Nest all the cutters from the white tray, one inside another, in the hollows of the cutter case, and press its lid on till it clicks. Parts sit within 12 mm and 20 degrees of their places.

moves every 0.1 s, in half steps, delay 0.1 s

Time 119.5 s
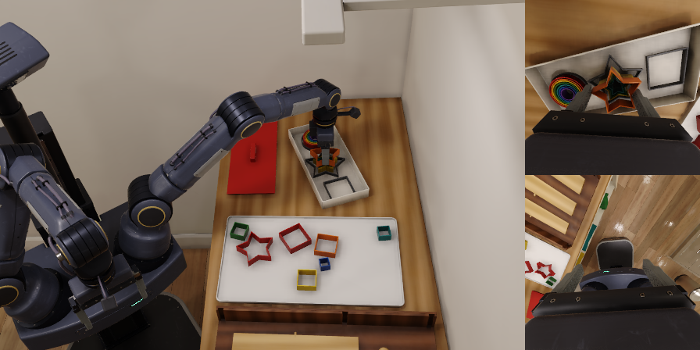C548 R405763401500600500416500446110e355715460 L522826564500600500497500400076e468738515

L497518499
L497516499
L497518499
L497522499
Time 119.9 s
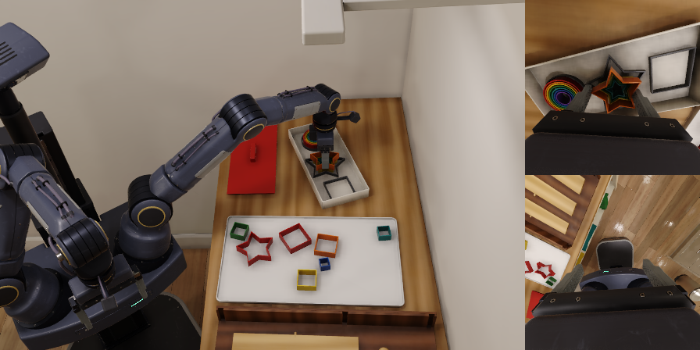C548 R405763401500600500416500447110e355715460 L522830564500600500497500400076e469739515

L498516501
hold
hold
hold
L497498499500500500510
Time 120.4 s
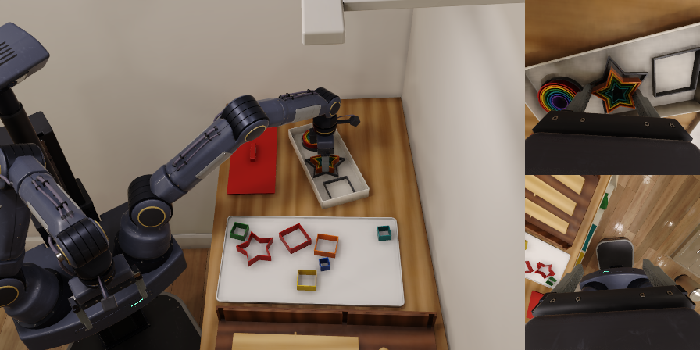C548 R405763401500600500416500447110e355715460 L522833564500600500497500400076e470741515

L497498499500500500508
hold
hold
hold
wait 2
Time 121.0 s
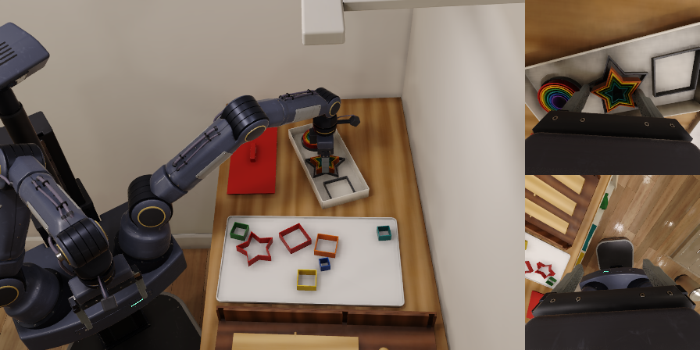C548 R405763401500600500416500447110e355715460 L522833564500600500497500400084e470741515

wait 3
L498478501
L495460496500500500515
L480448475500504500500
L464452450500508500500
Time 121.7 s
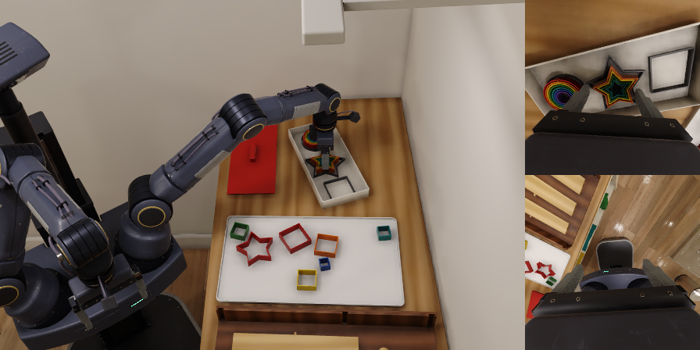C548 R405763401500600500416500447110e355715460 L521827562500600500496500400084e467737514

L451468427500510500500
L442486414500510500500
L438496409500510500500
L437498407500512500500
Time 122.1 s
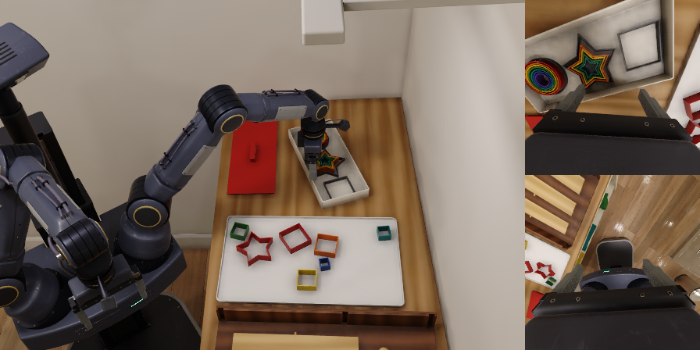C548 R405763401500600500415500447110e355715460 L512823548501600500490500401099e459726508

L437498407500512500500
L439498411498512501500
L438498409498512501500
L438498409498512501500
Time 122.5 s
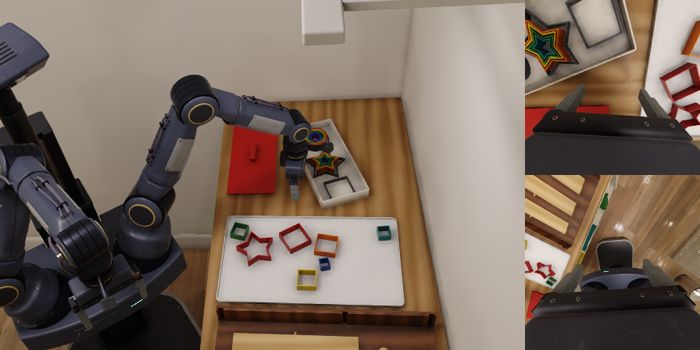C548 R405763401500600500416500447110e355715460 L498823527501600500480500402099e441714506

L440498408500510500500
L439498411500510500500
L438498409498512501500
L437498407498512501500
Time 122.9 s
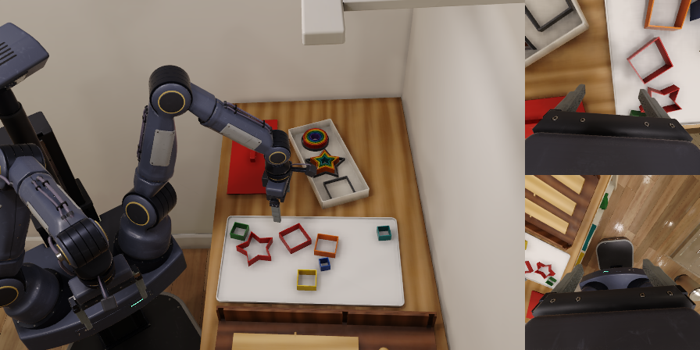C548 R405763401500600500416500447110e355715460 L485823508501600500472500404099e428710510

L439498411500512500500
L439500411500512500500
L443506416499510503500
L450512425499508503500
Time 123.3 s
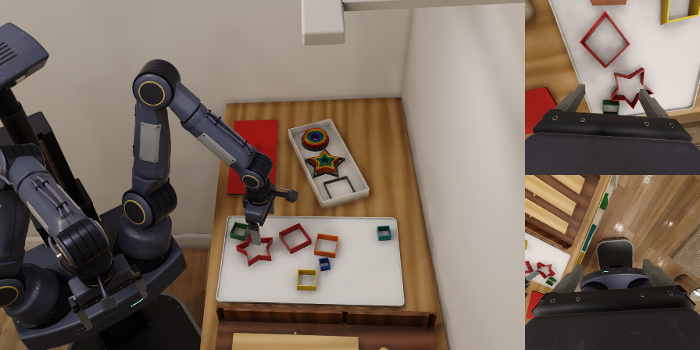C548 R405763401500600500416500447110e355715460 L473823490501600500465501406099e423709514

L465518449498506501500
L481520472
L490514490
L495506496500502500500
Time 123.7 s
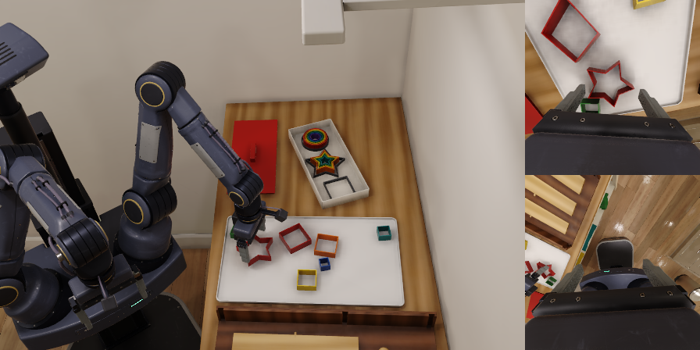C548 R405763401500600500416500446110e355715460 L469827483500600500462500407099e425709512

hold
hold
L498512501
L498528501
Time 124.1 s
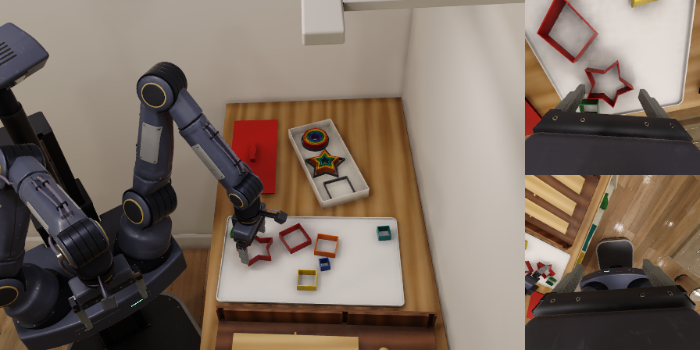C548 R405763401500600500416500447110e355715460 L469828483500600500461500408099e426710512

L497532499
L499524498
L498512501
L498504501
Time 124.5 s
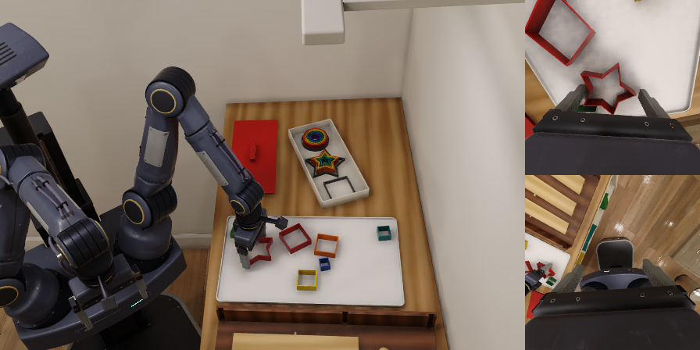C548 R405763401500600500416500447110e355715460 L469834482500600500461500408099e431710508

hold
L497498499500500500486
hold
hold
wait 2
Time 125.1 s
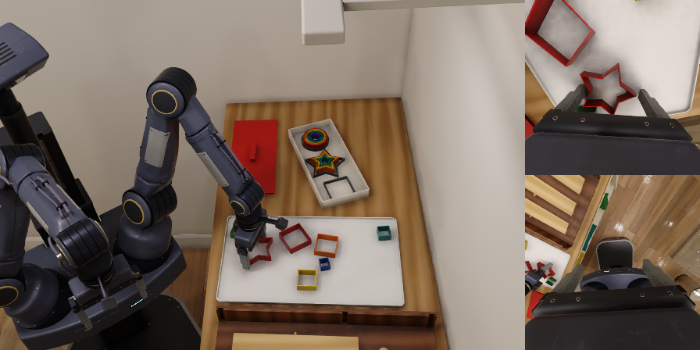C548 R405763401500600500416500447110e355715460 L469834483500600500461500408089e432711507

hold
hold
L498498501500500500495
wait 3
L497470499
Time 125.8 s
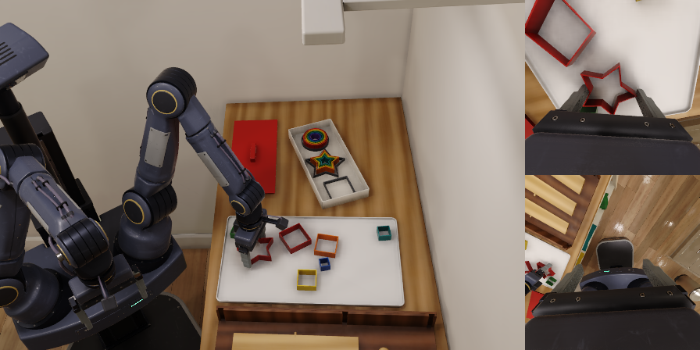C548 R405763401500600500416500447110e355715460 L469834483500600500461500408088e432711507

L501442504499498498500
L515432526499488498500
L533442552500478500500
L552464576501470502500
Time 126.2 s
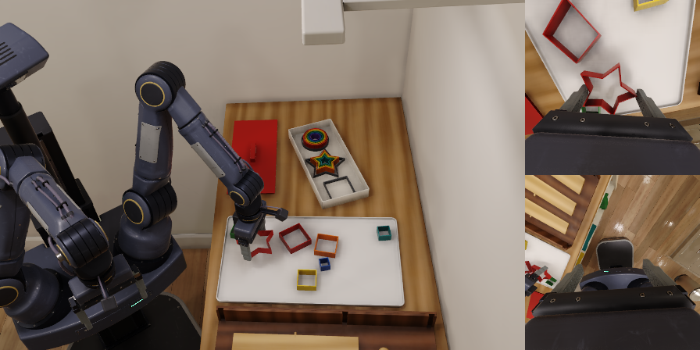C548 R405763401500600500416500447110e355715460 L471823486500600500466500406088e422709514

L563484593500466500500
L565498599500466500500
L565500599502466499500
L566498598502464499500
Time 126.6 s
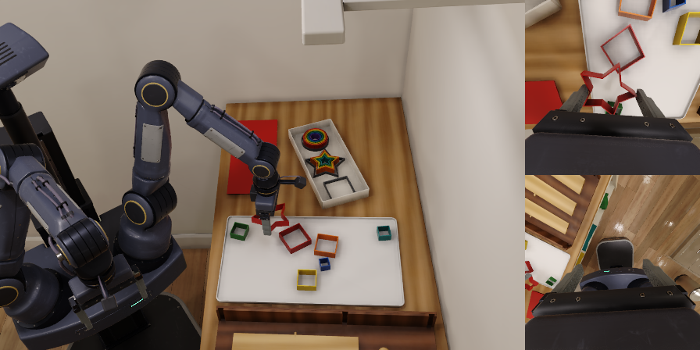C548 R405763401500600500416500447110e355715460 L482820502500600499486499401088e425709512

L565498596502464499500
L566498598502464499500
L566498598502464499500
L565498596502466499500
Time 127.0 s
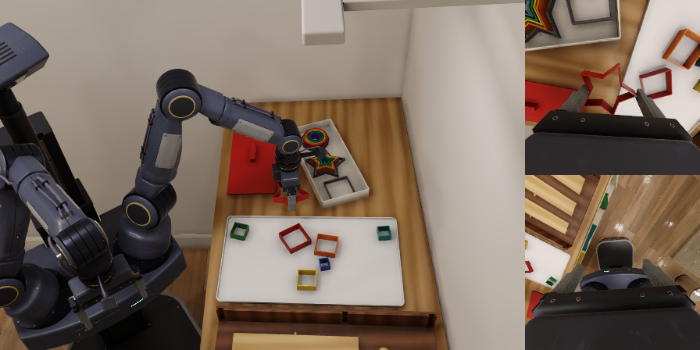C548 R405763401500600500416500447110e355715460 L499820524500600500515500401088e442714505

L565498599502466499500
L566498598501464497500
L566500598499464498500
L563502593500466500500
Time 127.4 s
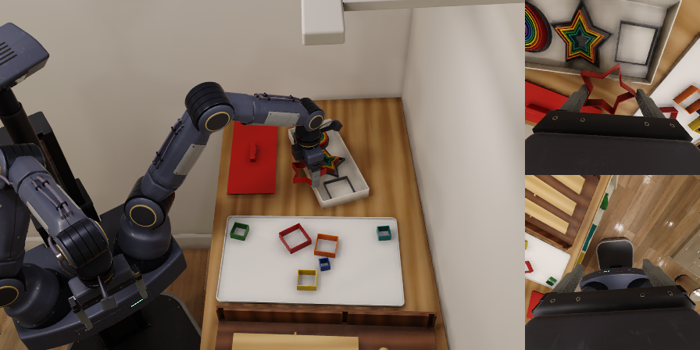C548 R405763401500600500416500447110e355715460 L513820544500600500539500408088e458725506

L553508582502470499500
L539514561502478499500
L521518534501490497500
L509512513501496497500
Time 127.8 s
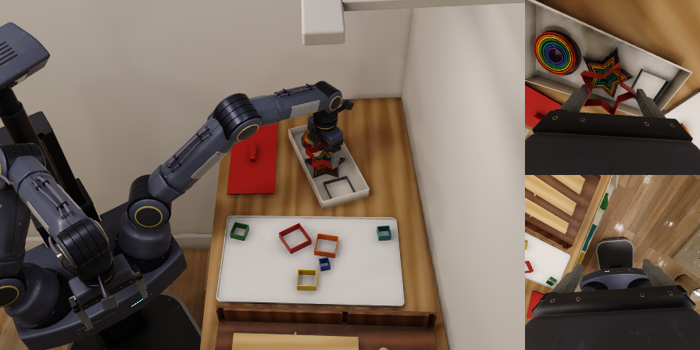C548 R406763401500600500416500447110e355715460 L522822558499600500555500416088e467735510

hold
L497500499
hold
hold
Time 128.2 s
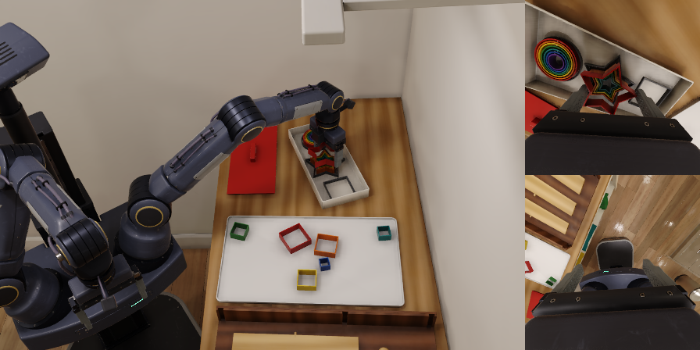C548 R405763401500600500416500447110e355715460 L524824560500600500556500417088e469737511

L497504499
L497510499
L497516499
L497518499
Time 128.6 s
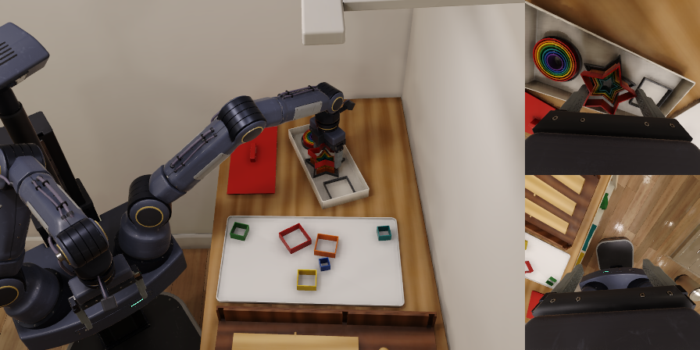C548 R405763401500600500416500447110e355715460 L524826560500600500556500417088e469738511

L497518499
L498516501
L497520499
L497524499
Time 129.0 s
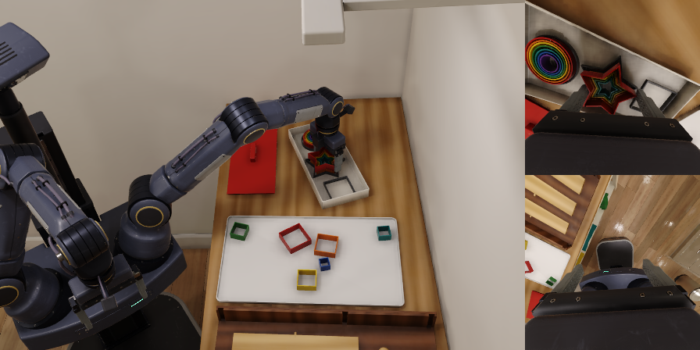C548 R405763401500600500416500447110e355715460 L524830559500600500556500417088e470739511

L497518499
hold
hold
hold
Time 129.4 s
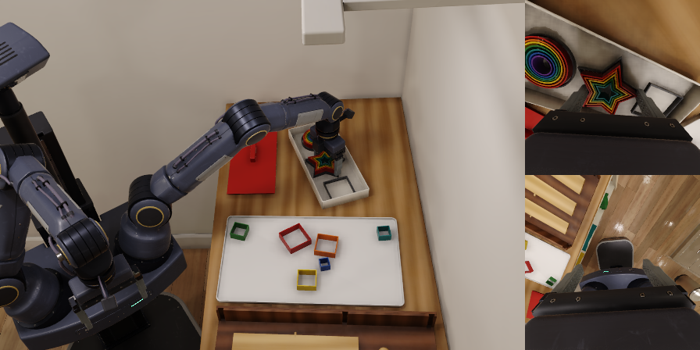C548 R405763401500600500416500447110e355715460 L524833559500600500556500417088e471741512

L498496501500500500510
L498496501500500500508
hold
L496498501
hold
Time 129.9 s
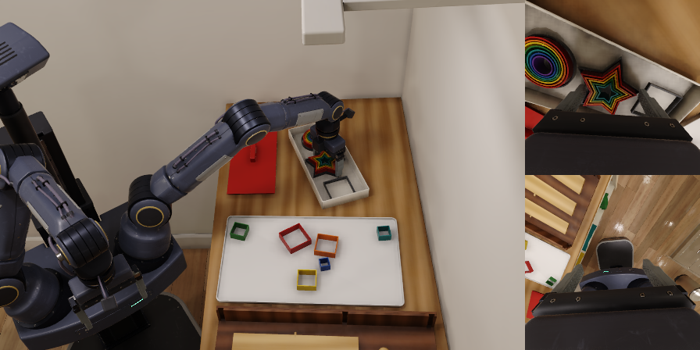C548 R405763401500600500416500447110e355715460 L524833559500600500556500417098e471741512

L497498499
hold
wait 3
L498480501
L497460495500500500460
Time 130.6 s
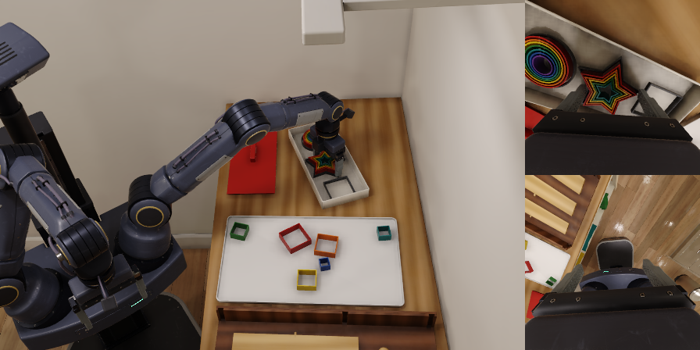C548 R405763401500600500416500447110e355715460 L524833559500600500556500417096e471741512

L493448468500504500460
L491450436500510500460
L489466406500514500500
L487486395500514500460
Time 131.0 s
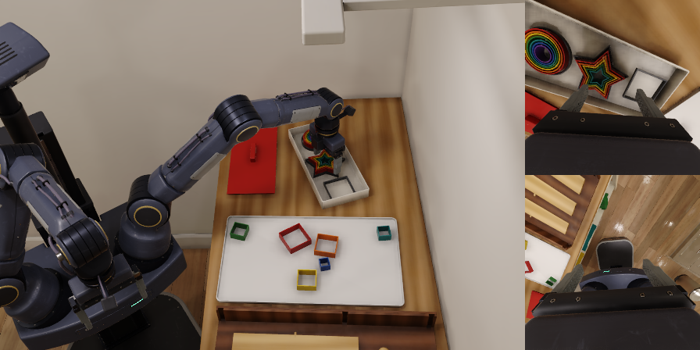C548 R405763401500600500415500447110e355715460 L523823551501600500553500415081e467734508

L487498388498514501461
L487498388498516501500
L488498385500516500500
L485498389500516500500
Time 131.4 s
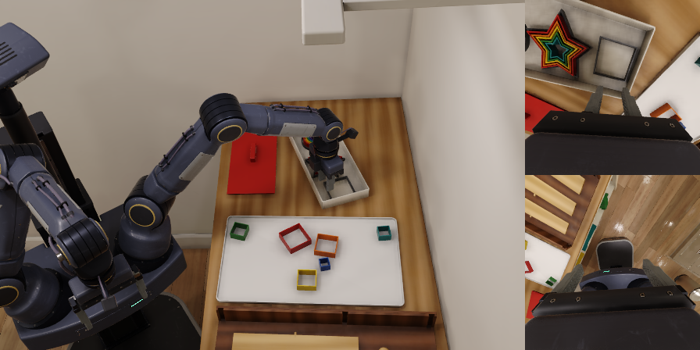C548 R405763401500600500416500447110e355715460 L520823525500600500542500409034e458724499

L486498386500516500500
L486498386500516500500
L486498386500516500500
L485498389498514501500
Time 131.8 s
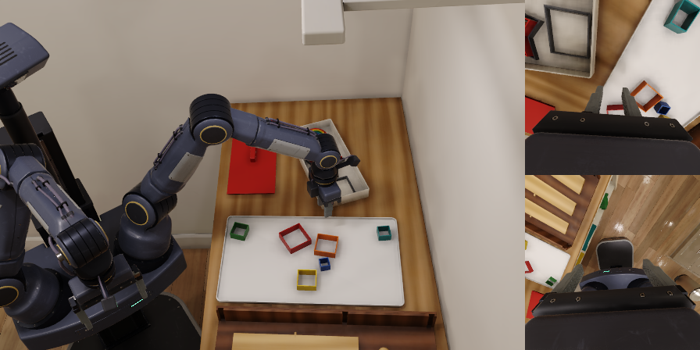C548 R405763401500600500416500447110e355715460 L518823505500600501533500405034e454721495

L486498386498516501500
L487498388500516500500
L486504394500514500500
L487510405499512498500
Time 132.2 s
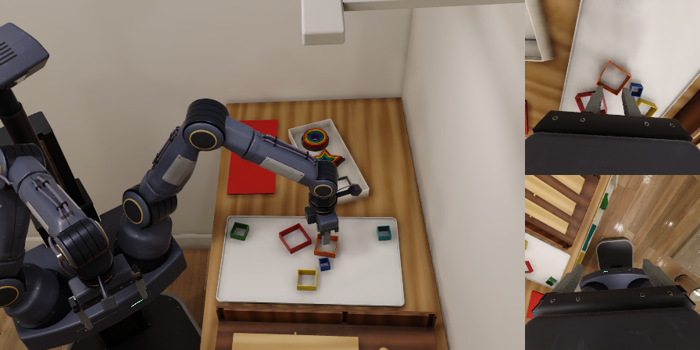C548 R405763401500600500416500447110e355715460 L515823482500600501522501403034e451719489

L491520433497510499500
L495522465
L497514488500502500500
hold
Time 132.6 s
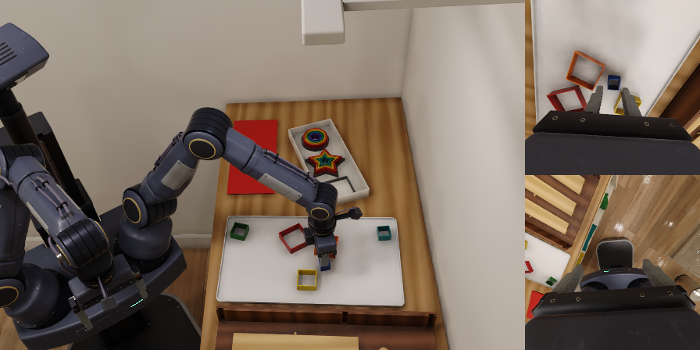C548 R405763401500600500416500447110e355715460 L514827470500600500517500401034e452721483

L497498499
hold
L498500501
L498514501
L498526501
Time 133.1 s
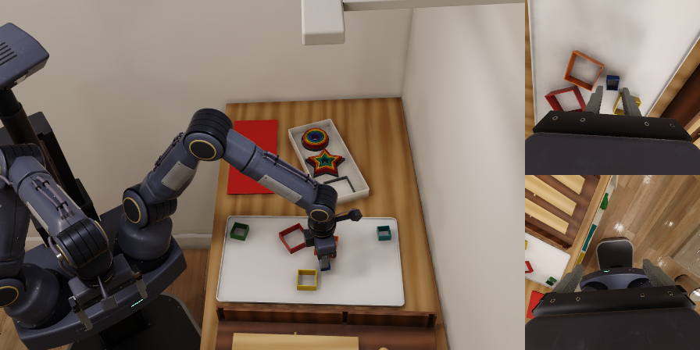C548 R405763401500600500416500447110e355715460 L514827470500600500517500401034e453721483

L497530499
L498524501
hold
hold
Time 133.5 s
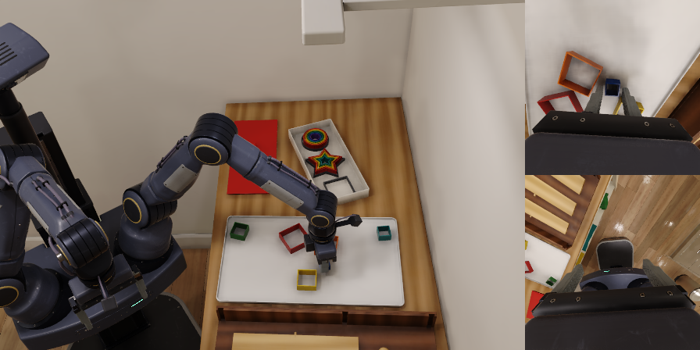C548 R405763401500600500416500447110e355715460 L514834470500600500517500401034e456724481

L496498501
L496498501500498500487
hold
L498498501500500500500
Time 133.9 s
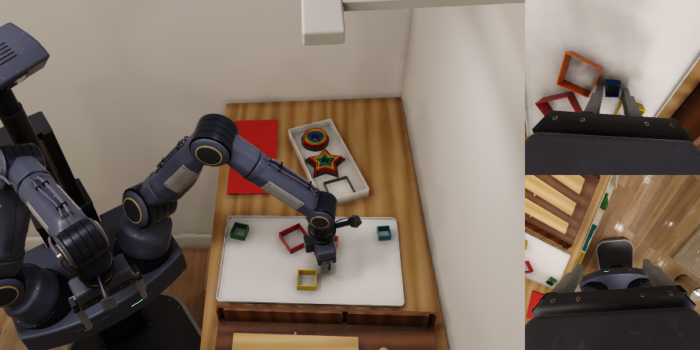C548 R405763401500600500416500447110e355715460 L514834470500600500517500401034e456724481

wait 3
L497498499500500500494
hold
hold
L497468499
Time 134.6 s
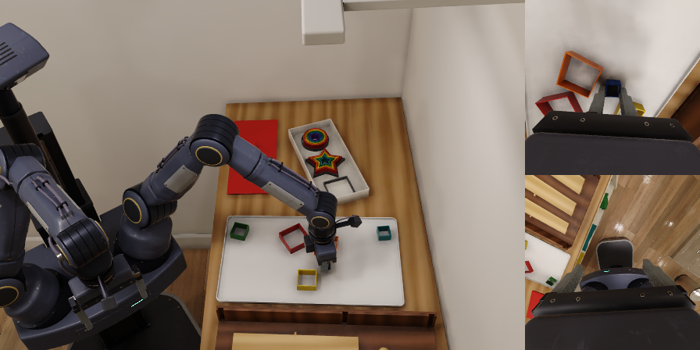C548 R405763401500600500416500447110e355715460 L514834470500600500517500401025e456724481

L499440506
L504430531499498498500
L513442561500496500500
L520464590500494500500
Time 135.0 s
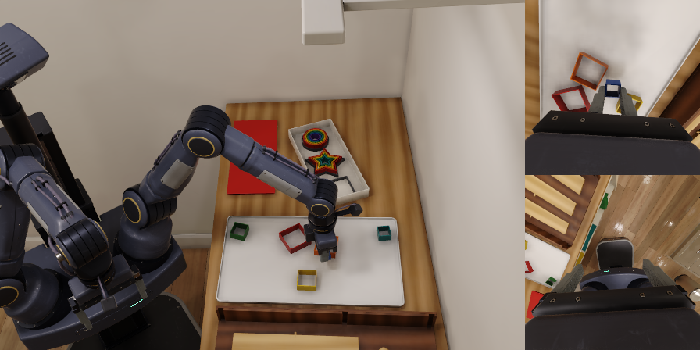C548 R405763401500600500416500447110e355715460 L515822476500600500518500402025e451719486

L523486605
L521498614500496500500
L521498614500494500500
L523498612502494499500
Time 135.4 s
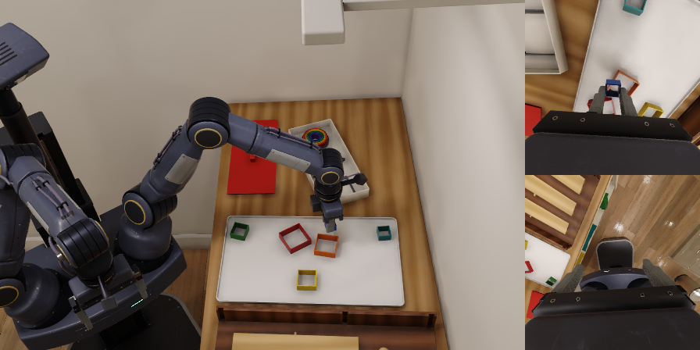C548 R406763401500600500416500447110e355715460 L520821495500600500521500402025e453720491

L524498614502494499500
L522498611500494500500
L523498612500494500500
L523502605502496499500
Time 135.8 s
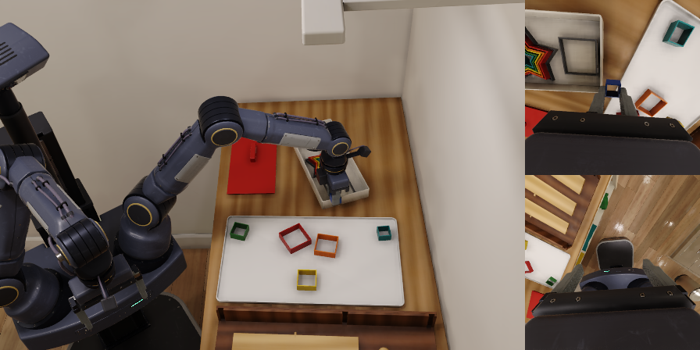C548 R405763401500600500416500447110e355715460 L525821518500600500525500403025e458724497

L520508593502496499500
L512514567
L505518540
L501512516
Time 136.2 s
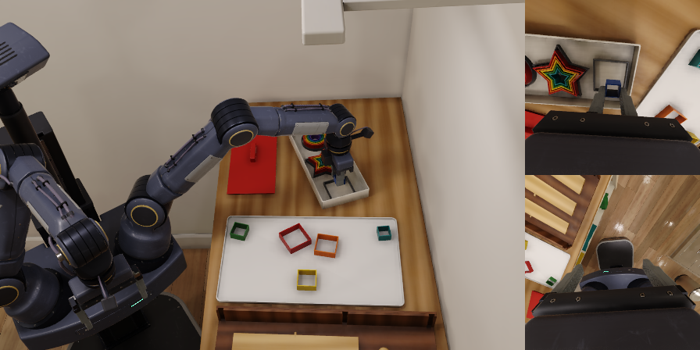C548 R405763401500600500416500447110e355715460 L529823535500600500527500404025e465731502

L499504506500498500500
L497498499
hold
hold
hold
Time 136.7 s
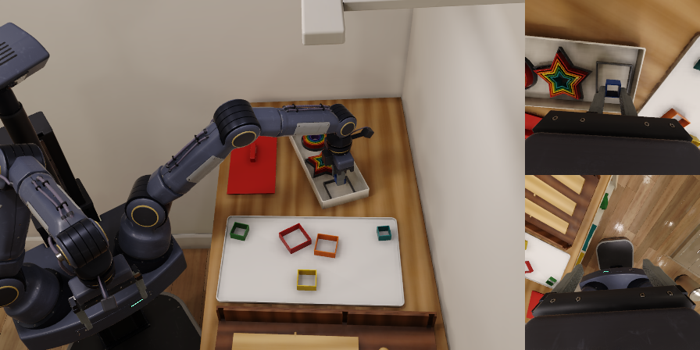C548 R405763401500600500416500447110e355715460 L530824536500600500528500404025e466733503

L496504501
L496512501499502498500
L496518501
L496518501
L497518499
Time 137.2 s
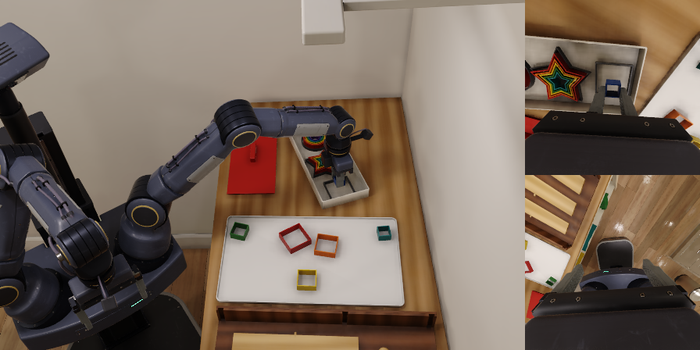C548 R405763401500600500416500447110e355715460 L529827536500600500527500404025e467733503

L497518499
L497522499
L497522502
L497516502
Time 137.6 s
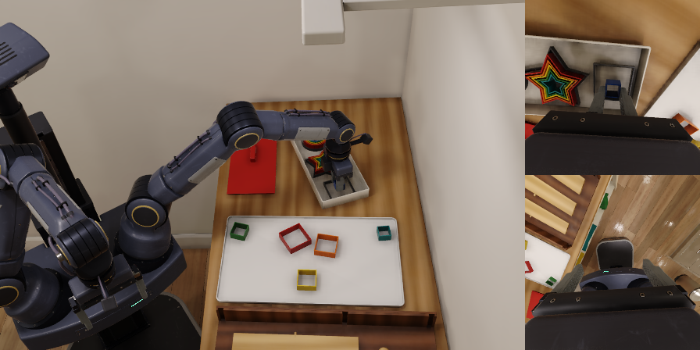C548 R405763401500600500416500447110e355715460 L529831536500600500527500404025e468735503

hold
hold
hold
L497496499500500500510
L497496499500500500508
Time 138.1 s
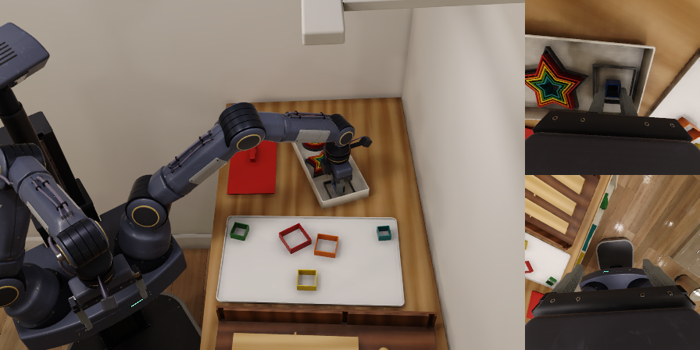C548 R405763401500600500416500447110e355715460 L529833536500600500527500404025e469736503

hold
L498498501
hold
hold
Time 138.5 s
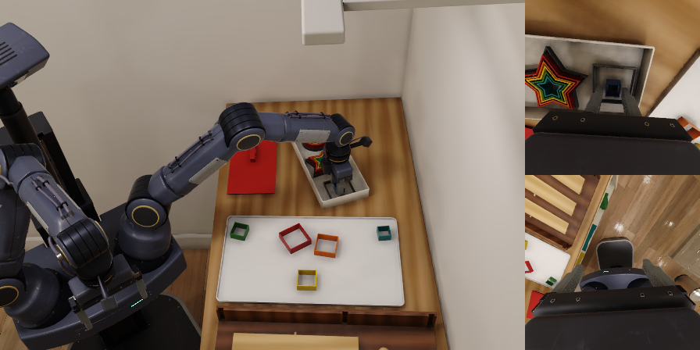C548 R405763401500600500416500447110e355715460 L529833536500600500527500404033e469736503

hold
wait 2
L497478499
L499460496500500500511
L515448475500504500500
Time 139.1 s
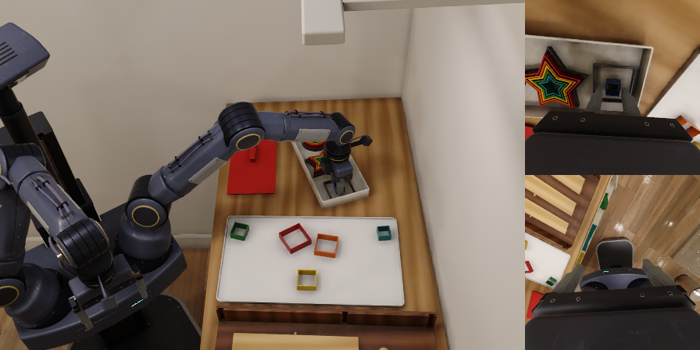C548 R406763401500600500416500447110e355715460 L529831536500600500527500404033e469735503

L531450453500508500500
L547468430500512500500
L553486418500514500500e524524464
L559496412500514500500
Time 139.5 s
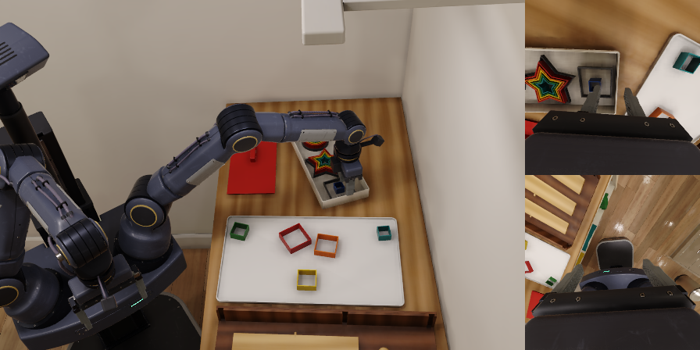C548 R405763401500600500415500447110e355715460 L537823525500600500521500402044e468734500

L559498412500514500500
L557500413500514500500
L556500411499516498500
L553504418499514498500
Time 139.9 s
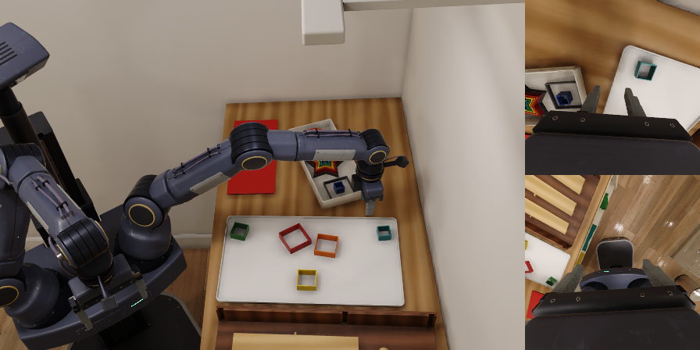C548 R405763401500600500416500446110e355715460 L549823507499600500511500401044e474742493

L545510431499512498500
L529518454
L514522474500504500500
L503514491
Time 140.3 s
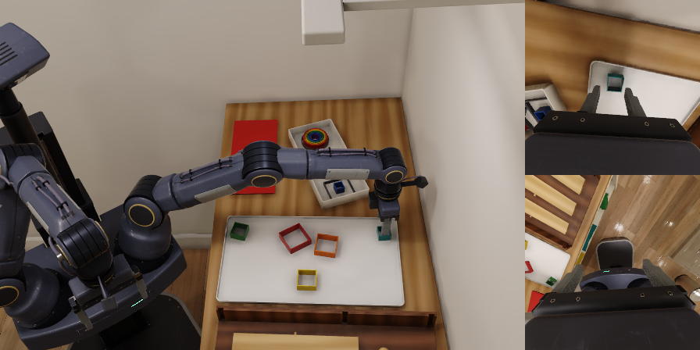C548 R406763401500600500416500447110e355715460 L557826494500600500504500400044e480752488

hold
hold
hold
L498512501
L498524501499498498500
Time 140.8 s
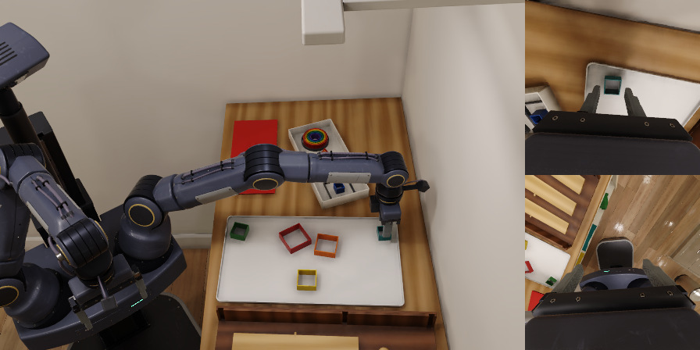C548 R405763401500600500416500447110e355715460 L558827493499600500504500400044e481754488

L497530499
L497524499
hold
L497502502
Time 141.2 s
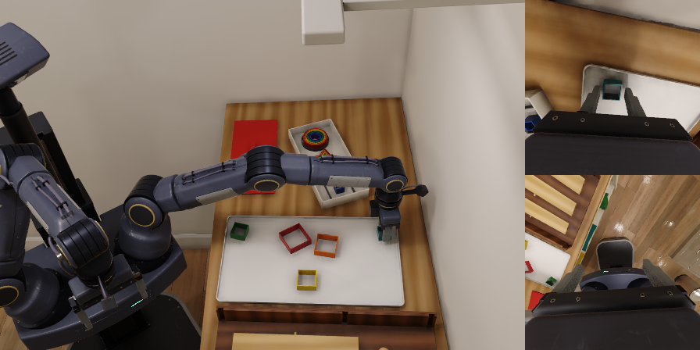C548 R405763401500600500416500447110e355715460 L558833493500600499505499400044e481756487

hold
L498498501502500499485
hold
L497498499
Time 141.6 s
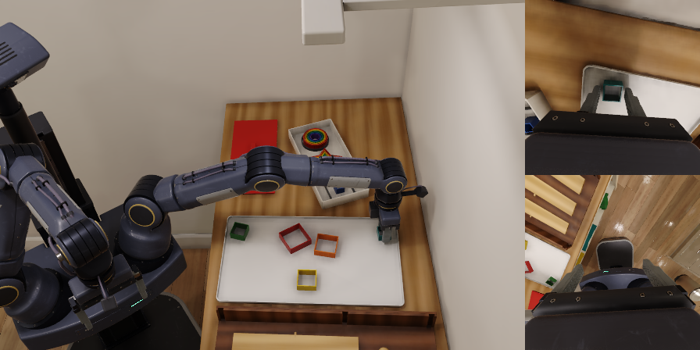C548 R405763401500600500416500447110e355715460 L558834493500600500505500400044e482756487

hold
hold
hold
hold
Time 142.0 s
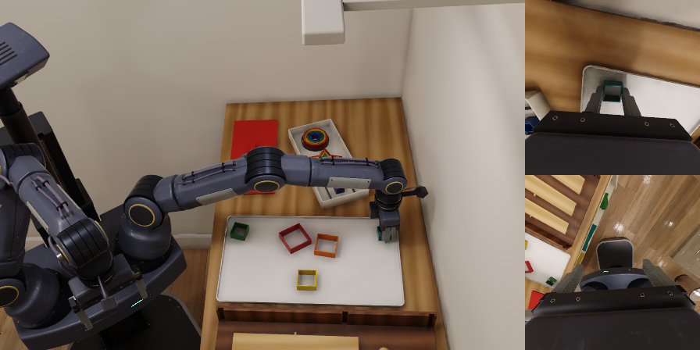C548 R405763401500600500416500447110e355715460 L558834493500600500505500400033e481756487

L496498501500500500494
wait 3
L498468501
L496440505
L482428524500496500500
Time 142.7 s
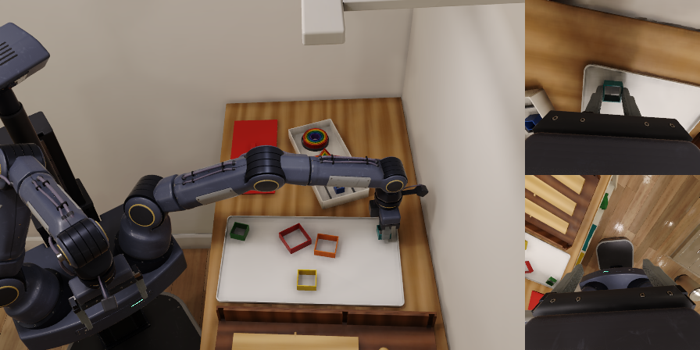C548 R406763401500600500416500447110e355715460 L558828494500600500505500400033e481754488

L467442547500492500500
L453464570498488501500
L443482584500486500500
L441496591500486500500
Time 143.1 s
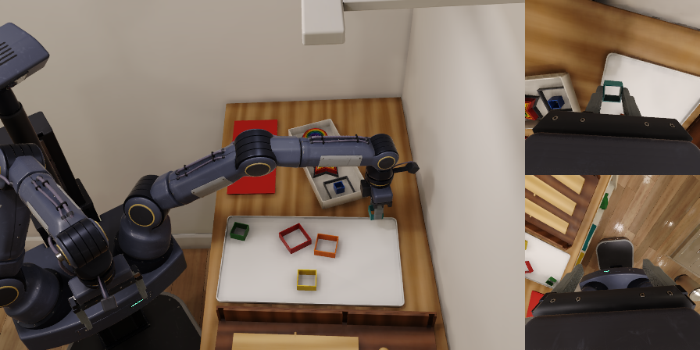C548 R405763401500600500416500447110e355715460 L550820506500600500512500401033e475742493

L441498588500486500500
L442498590500486500500
L441498588500486500500
L445502583500488500500
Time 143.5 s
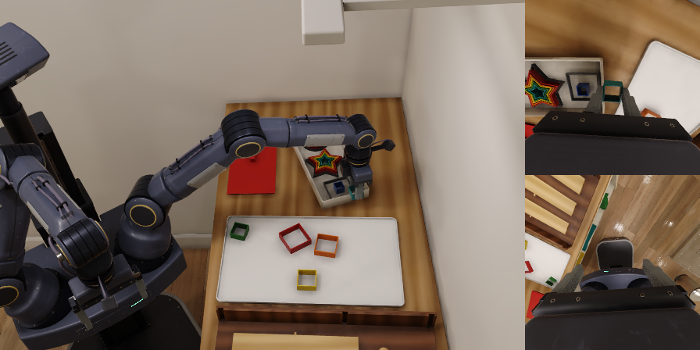C548 R405763401500600500416500447110e355715460 L540820523500600500521499402033e470736498

L452508571501490502500e491492518
L466514550501492502500e500500510
L480518528
L491512511
